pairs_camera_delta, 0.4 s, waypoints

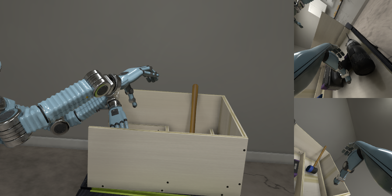R -17 -26 1439, 46 72 52, 45 -70 56, 108, tips 16 23 126, 25 156 127, 6 155 128, -11 156 123, -28 155 104. L -121 198 1773, 30 91 29, -7 -28 96, 100, tips 16 -32 128, 25 -149 127, 6 -149 127, -11 -149 123, -28 -151 106. Camera 766, 6 -96 -28

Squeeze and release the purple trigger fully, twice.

R: position x=+0 y=+0 z=+0 thumb thumb_x=+0 thumb_y=-1 thumb_z=-1 index index_x=+0 index_y=+0 index_z=+0 middle middle_x=+0 middle_y=+1 middle_z=+0 ring ring_x=+0 ring_y=+0 ring_z=+0 little little_x=+0 little_y=+1 little_z=-1 | L: position x=-6 y=-63 z=-9 rotation rx=+0.0 ry=-1.4 rz=-3.0 grip=+4 thumb thumb_x=+0 thumb_y=+4 thumb_z=-1 index index_x=+0 index_y=-1 index_z=+0 middle middle_x=+0 middle_y=-1 middle_z=+0 ring ring_x=+0 ring_y=-1 ring_z=+0 little little_x=+0 little_y=-1 little_z=+0
